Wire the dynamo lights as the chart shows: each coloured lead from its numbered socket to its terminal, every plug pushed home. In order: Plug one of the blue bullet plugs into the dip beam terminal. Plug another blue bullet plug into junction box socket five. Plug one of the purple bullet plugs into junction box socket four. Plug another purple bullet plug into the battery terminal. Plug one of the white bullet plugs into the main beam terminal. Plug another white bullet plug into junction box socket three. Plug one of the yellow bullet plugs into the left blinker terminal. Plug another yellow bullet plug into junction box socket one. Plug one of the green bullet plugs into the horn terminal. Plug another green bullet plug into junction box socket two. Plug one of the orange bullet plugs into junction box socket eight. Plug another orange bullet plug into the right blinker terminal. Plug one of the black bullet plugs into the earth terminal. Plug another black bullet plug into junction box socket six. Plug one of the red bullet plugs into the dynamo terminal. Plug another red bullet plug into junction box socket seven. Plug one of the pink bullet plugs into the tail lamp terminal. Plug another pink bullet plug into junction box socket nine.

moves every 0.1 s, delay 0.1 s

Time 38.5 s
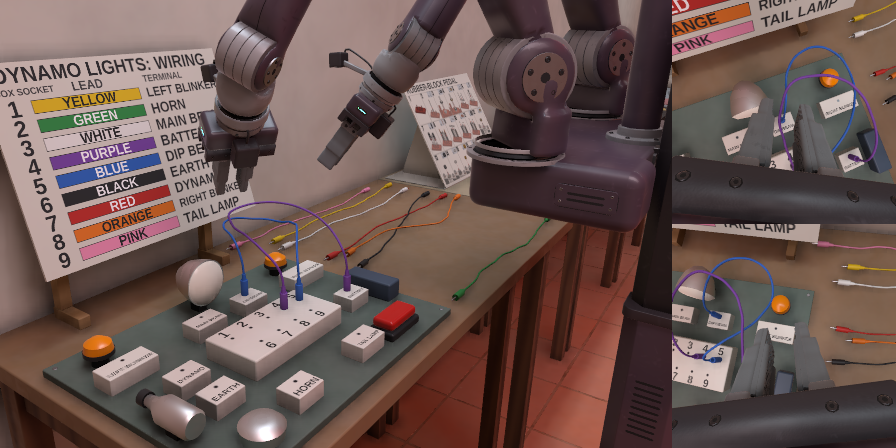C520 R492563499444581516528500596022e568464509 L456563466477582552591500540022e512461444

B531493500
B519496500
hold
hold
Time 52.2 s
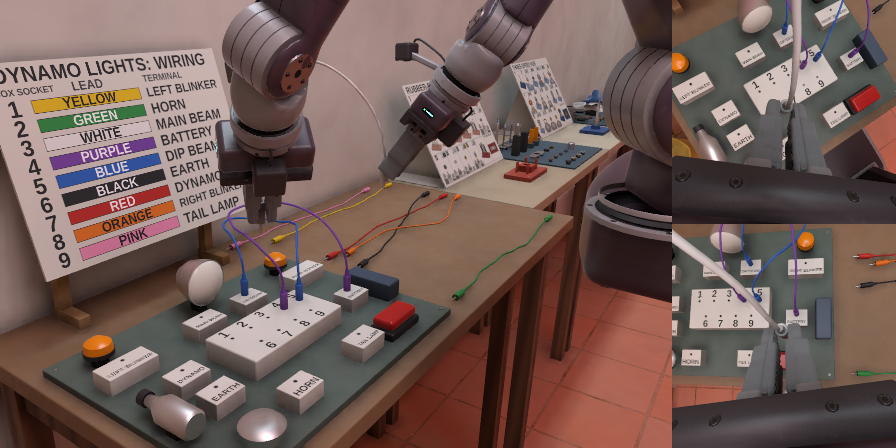C520 R520557453449582526545500589011e594457448 L478557411487582556597500523010e531458380

hold
hold
hold
hold
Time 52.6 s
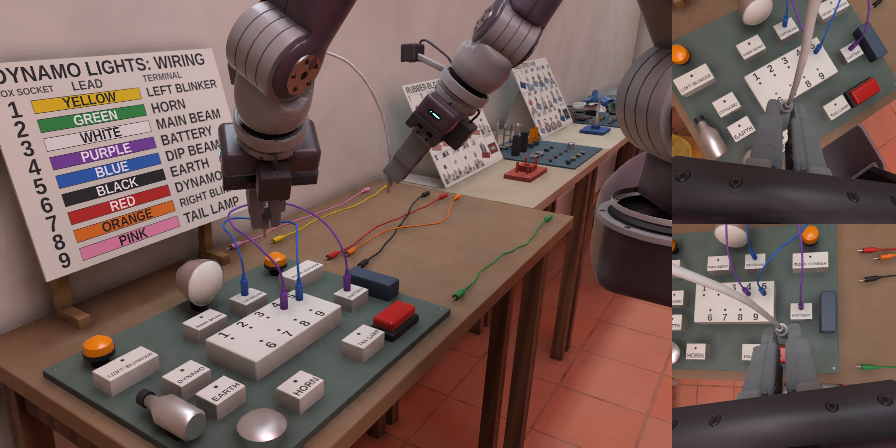C520 R520557454449582526545500589011e594457447 L478557412487582556597500523010e531458379

hold
hold
hold
hold
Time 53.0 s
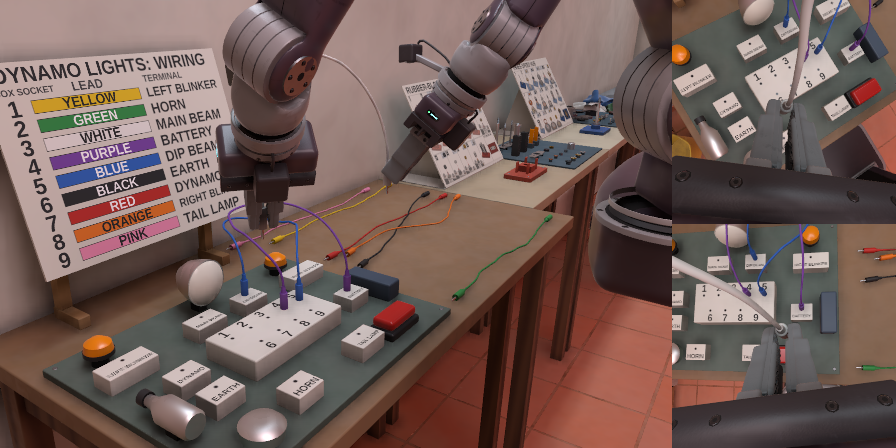C520 R520557453449582526545500589011e594457447 L478557411487582556597500523010e531459379

hold
hold
hold
hold
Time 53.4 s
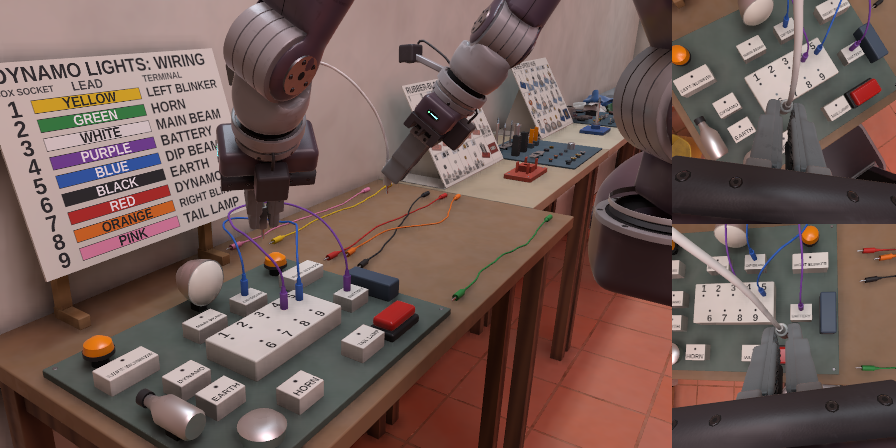C520 R520557453449582526545500589011e594457447 L478557411487582556597500523010e531459379

hold
hold
hold
hold
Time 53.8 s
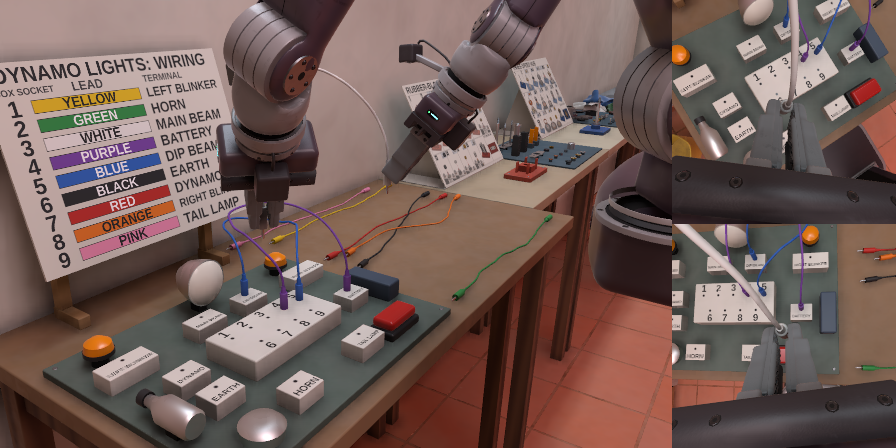C520 R520557453449582526545500589011e594457447 L478557411487582556597500523010e531459379

hold
R490499496 L493499509e499507504
R477499491e493506498 L484499518e493510509
R467501487e478513492 L477500525e494506506
R462502485e484507494 L473502528e482512514
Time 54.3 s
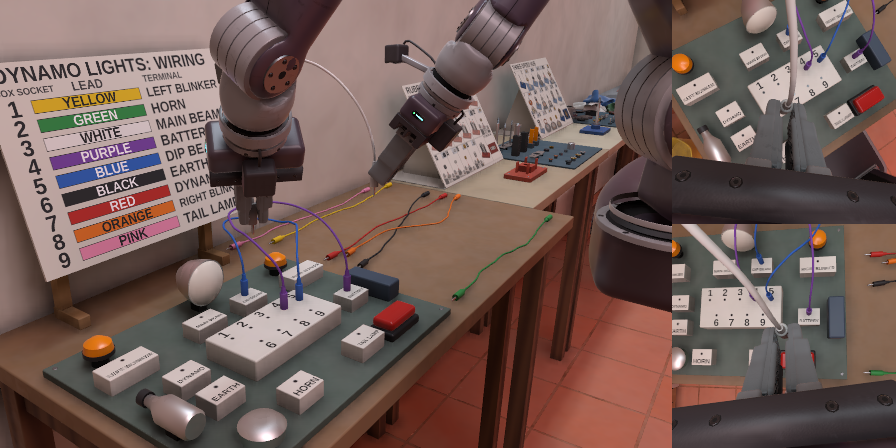C520 R511558450449582526545500589011e588461445 L472557418487582556597499523010e528462382

R461504485 L472506529
R461508485 L474509529
R464515485500499502500 L476514528
R468521486 L477521525500499501500
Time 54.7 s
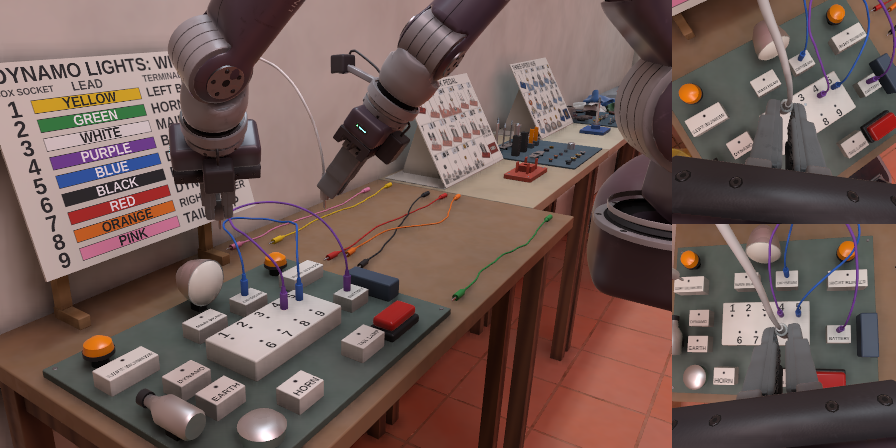C520 R492564442449582526545500589011e576471441 L458563432488582556597499523010e519470389

R473528489 L481529521
R479534492 L486535516
R486539494 L491539510
R492541496 L495541507
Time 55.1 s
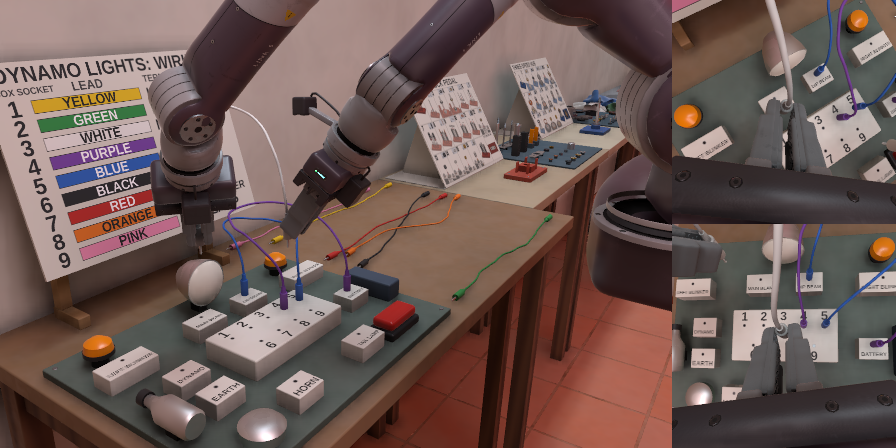C520 R484577439449582526545500590011e566486438 L452577438488582555597499523010e510484394

R496542498 L498542504
R499542499 L500542502500499501500
R501535500 L501535500
R502526500 L502526499
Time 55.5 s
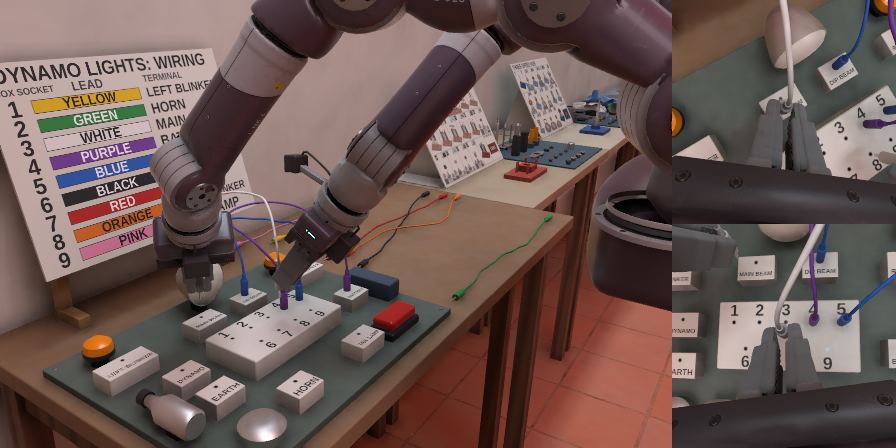C520 R482595439448582526544500590011e561500436 L451595439487582556597499523010e505497396

R502513500 L503514499
R502504500
hold
R502499501
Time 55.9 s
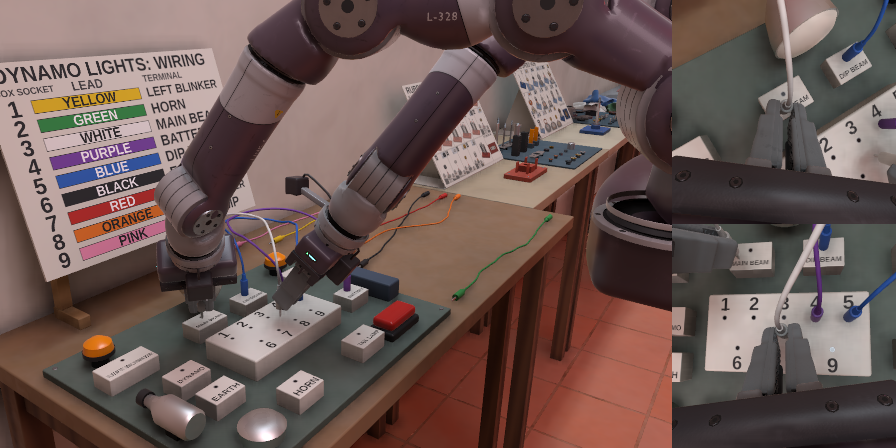C520 R482599439448581525544500590011e561503436 L451599439487582556597500524010e505500396

L501499500
hold
hold
R503498501
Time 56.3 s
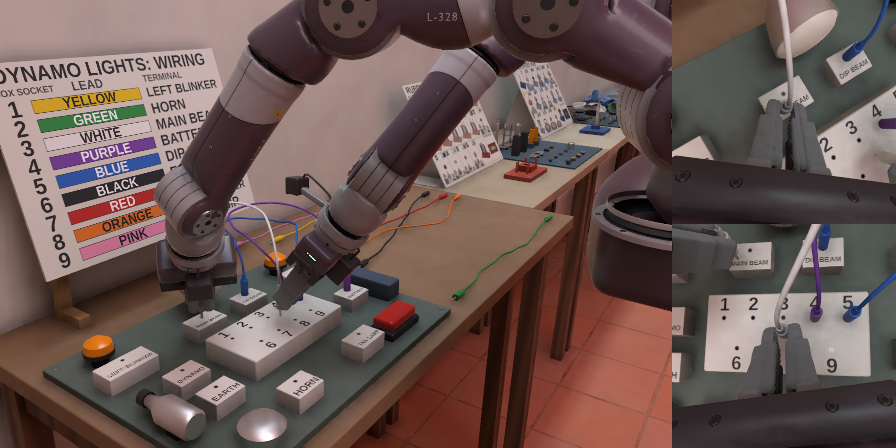C520 R482599439448582525544500590011e561503436 L451599439487582556597500524010e505500396

hold
Re496499498
hold
hold
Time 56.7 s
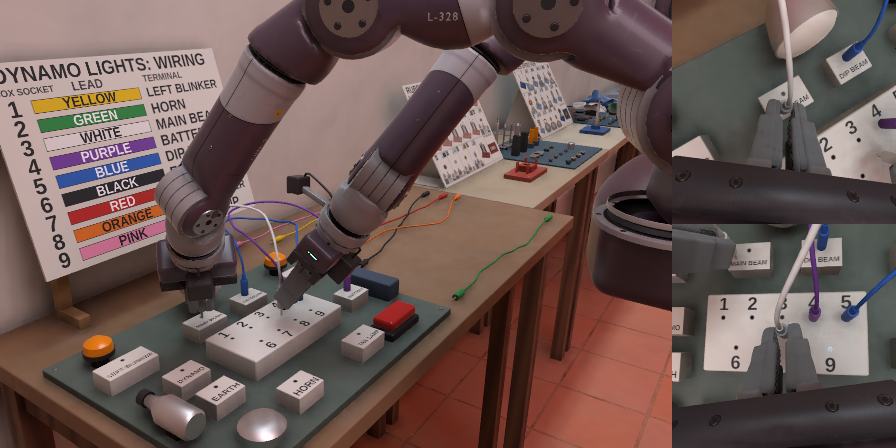C520 R482598439448582526544500590011e561502436 L451599439487582556597500524010e505500396

R501499500
hold
R500499501 L501498501
R496499502 L500498506
R492499504 L499499510
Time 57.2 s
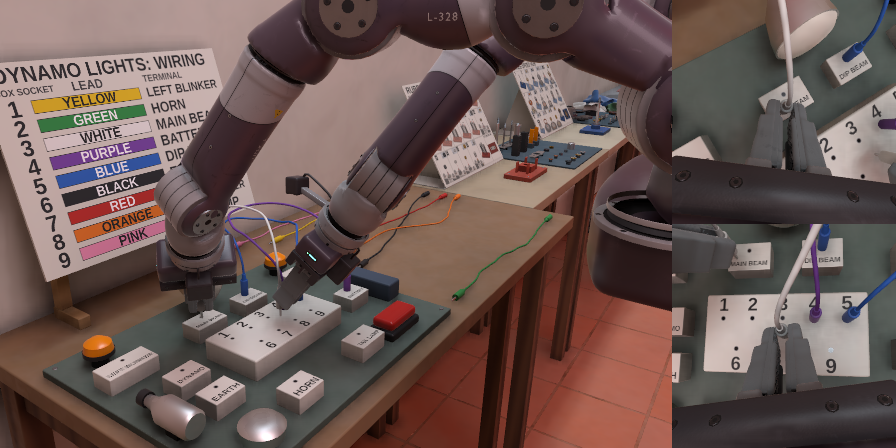C520 R481598439448582525544500590011e560503436 L451599440487582556597499524010e505500397

R491500505 L498500511
R491500504 L499502510
R496501502 L500503505
R500502501 L501502501
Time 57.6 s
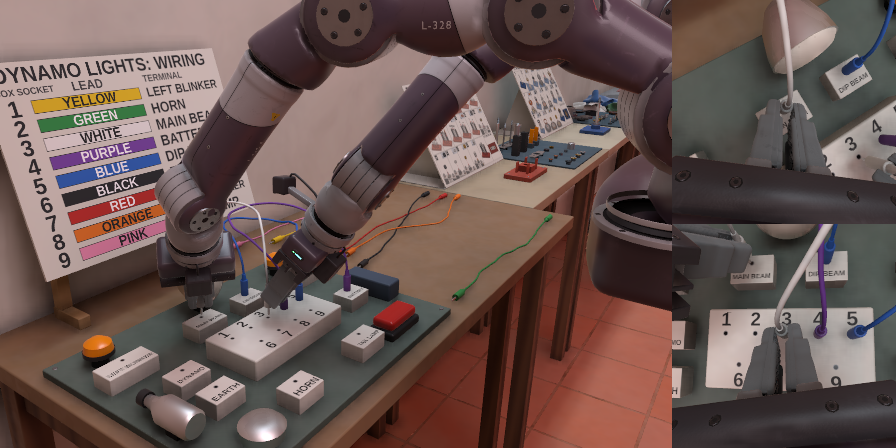C520 R477600441448582525544500590011e558506437 L450600444487582555597500524010e504503399

R502503500 L502503500
R502504500 L502504500
R502505500 L501505500
R501504500 L502505500
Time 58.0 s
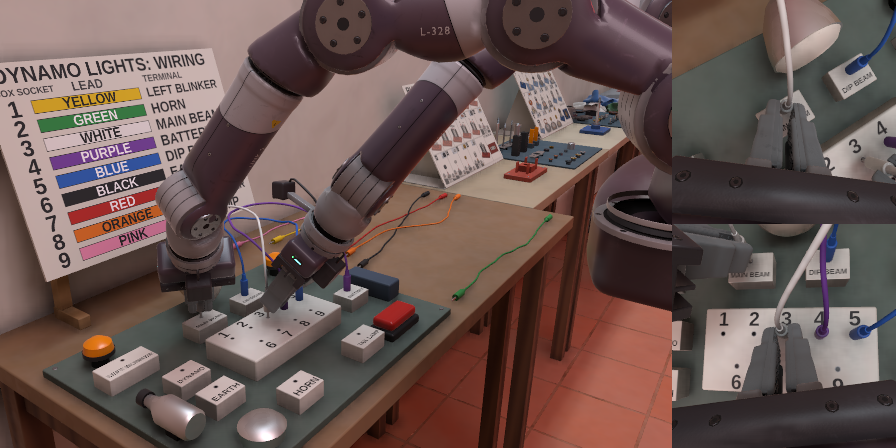C520 R477601441448581526544500590011e558508437 L450602444487582556597500524010e504504399

R501503500
hold
L502501500500500500500
hold
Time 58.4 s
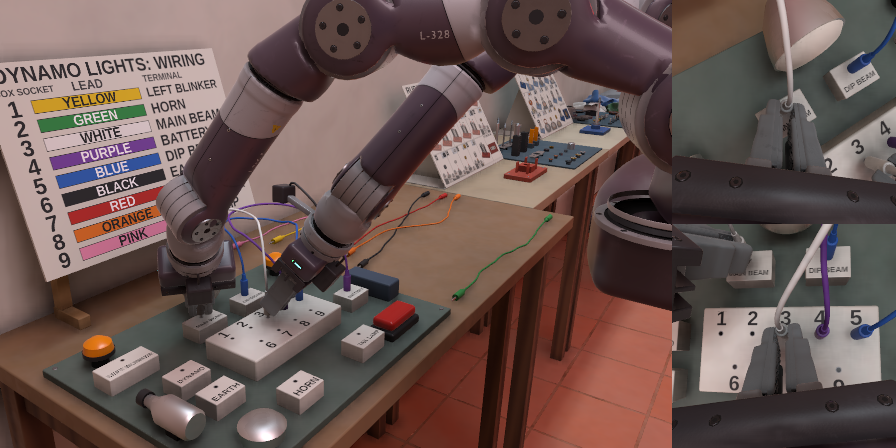C520 R477602441448581526544500590011e558508437 L450603444486582556597500524010e504505399

hold
R502503500 L502503500
R502506500 L502507500
R501509500 L502509500
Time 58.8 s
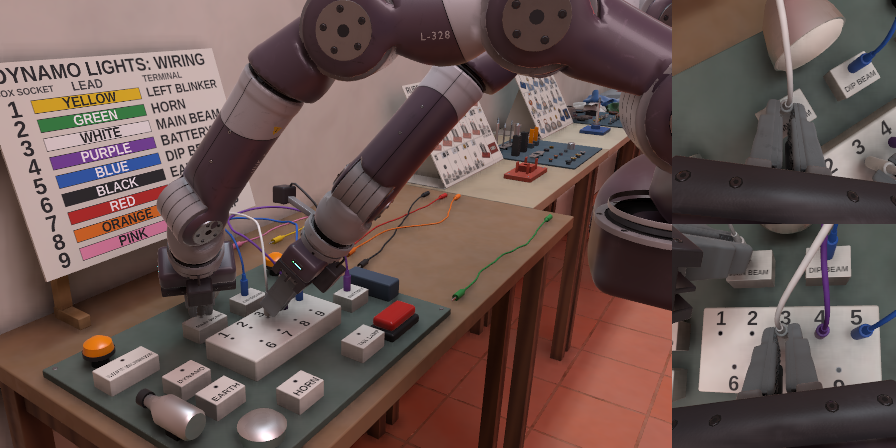C520 R477603441447581526544500590011e558509437 L450603444486581556597500524010e504506399

R501511500 L502511500
hold
L501507500
R502506500
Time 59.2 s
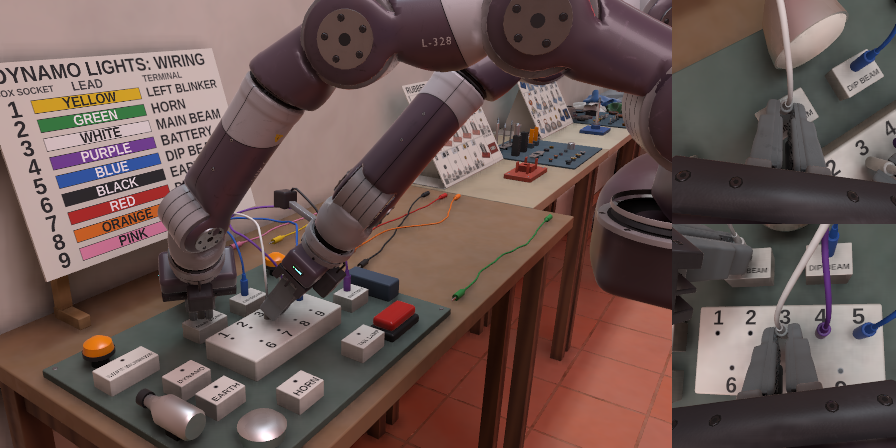C520 R477604441447581526545500590011e558511437 L450604444486581557597500524010e503508398

hold
L502506500
R502502500 L502502500
R502498500 L502498500
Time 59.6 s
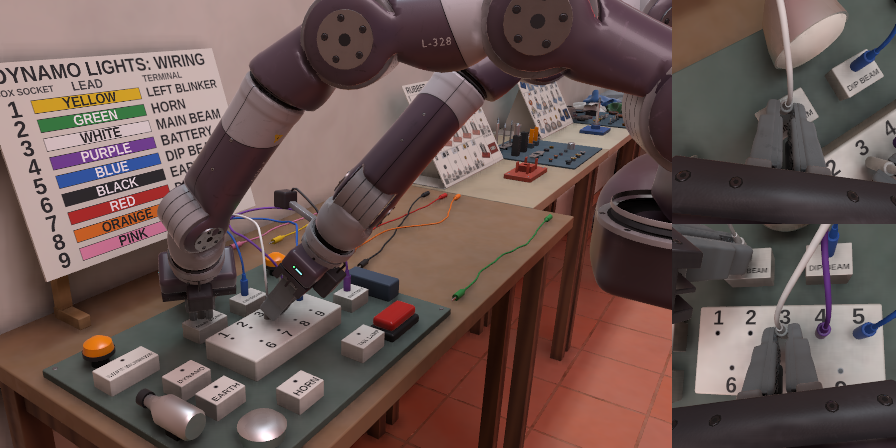C520 R477604441448581526544500590011e558511437 L450604444486581556597500524010e503507398

hold
R502497500500500500500
hold
hold
hold
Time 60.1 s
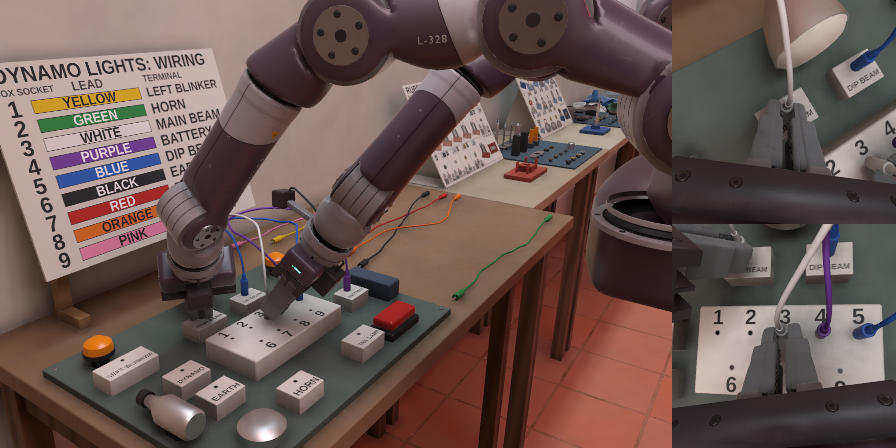C520 R477604441448582526544500590011e558510437 L450604444486582556597500524010e504506399

L502497500
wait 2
R502498500500500501514 L503497500500500500514
R502498500500500501512 L503497500500500500512
hold
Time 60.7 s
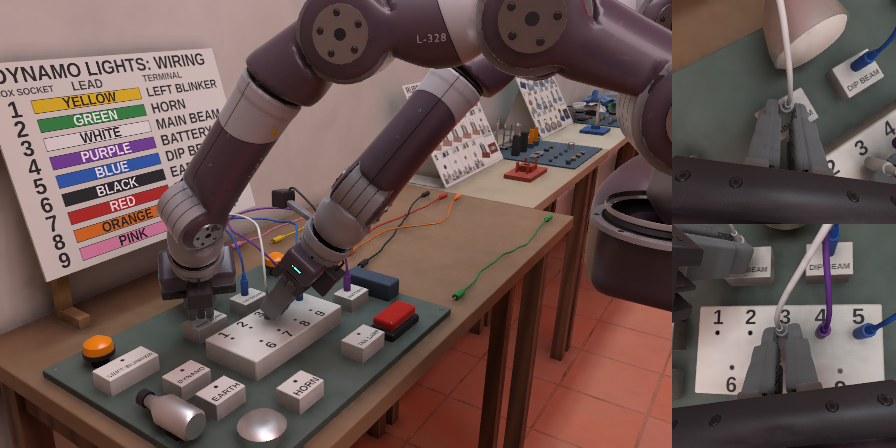C520 R477603441448581525544500590024e558509437 L450604444486582555597500524024e504505399

L501499500
R505494499 L501493496
R511483495 L504482489
R519470491 L507469482
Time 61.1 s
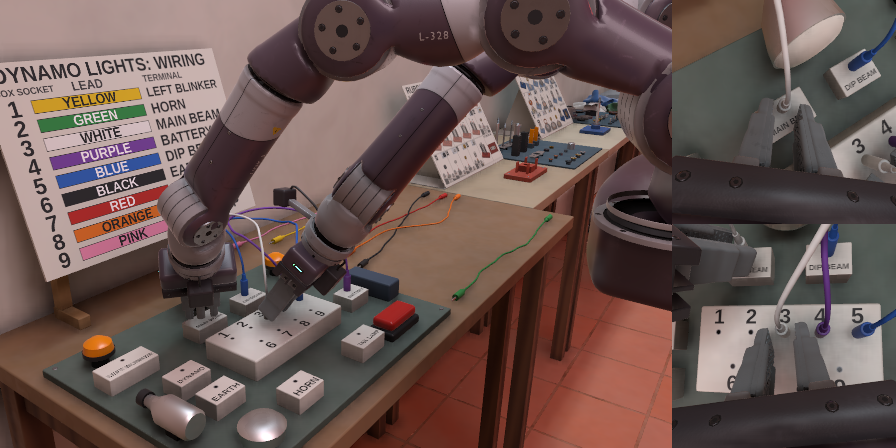C520 R478602440448581526544500590023e559505437 L450602442486582555597500524022e505502397

R525459489 L509459477
R527454489 L510453473
R527454489 L512453473
R524458489 L517457472
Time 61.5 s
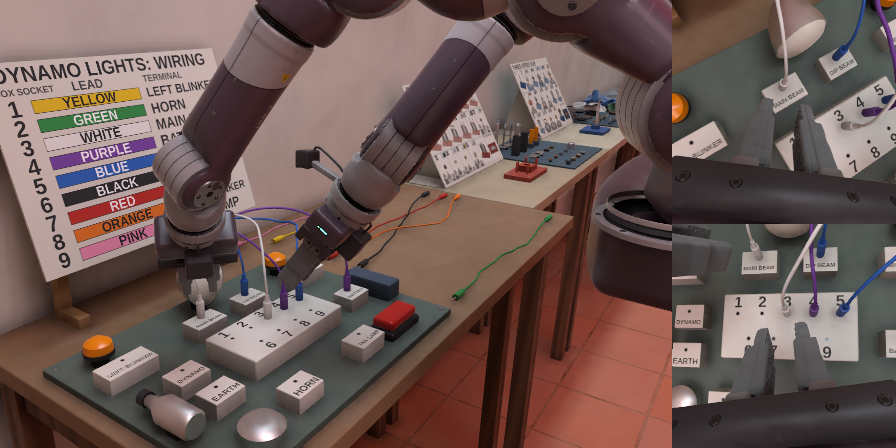C520 R488584435447581525544501590023e568486435 L454584432486582556597500524022e510485390

R521463490 L525462470
R519470491 L533468469
R518477491 L539476468
R515483492 L542483468
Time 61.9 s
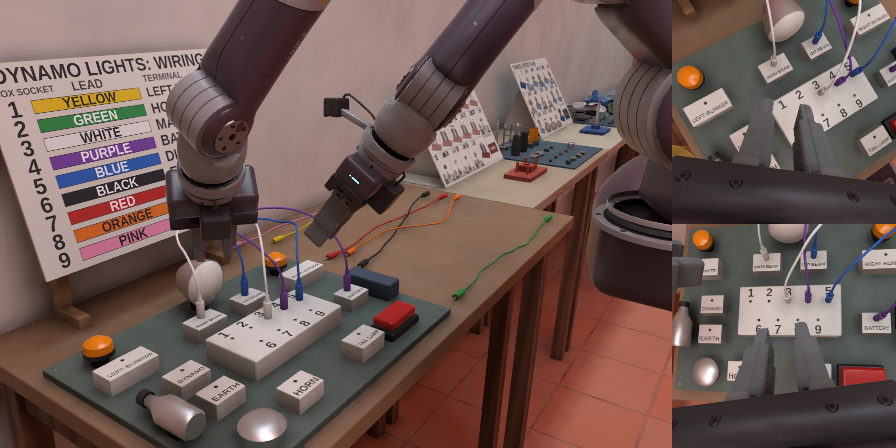C520 R497568430447581525544501590023e576475433 L467568416485582556597501525022e522469382

R513487492 L544486469
R512489492 L542488471
R511490494 L538490475
R508494496 L527494484
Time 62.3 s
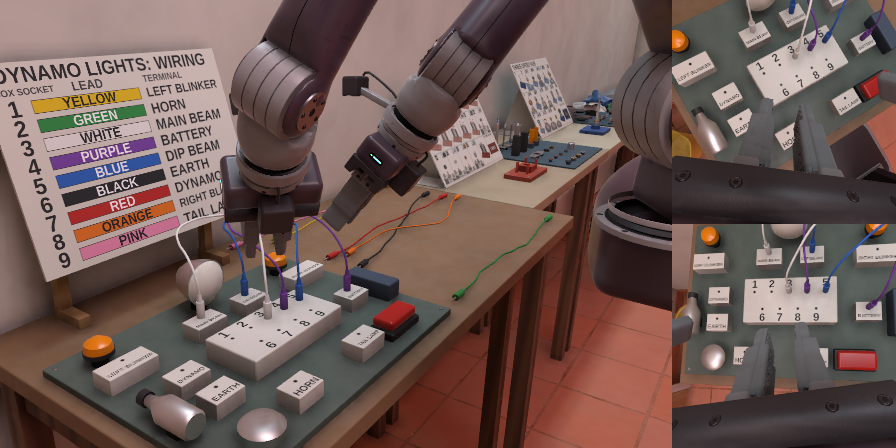C520 R502563427447581526544500590023e580470432 L484563404485582556597501525022e534460375

L513497493
R501499501
hold
hold
